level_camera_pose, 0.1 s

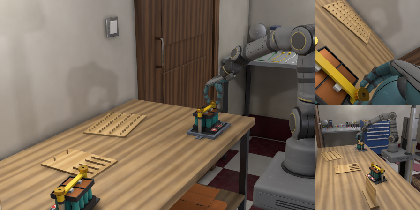R 211 470 1513, 0 100 0, -83 0 55, 23, tips 12 22 104, 21 57 105, 5 58 105. Base. Camera 573, -1 30 95, 100 3 0
R553617628500600500417500555023t500500500i500500500m500500500 B500500500

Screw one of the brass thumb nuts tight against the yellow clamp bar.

R553617628500600500404500527030t500496500i500503500m500503500
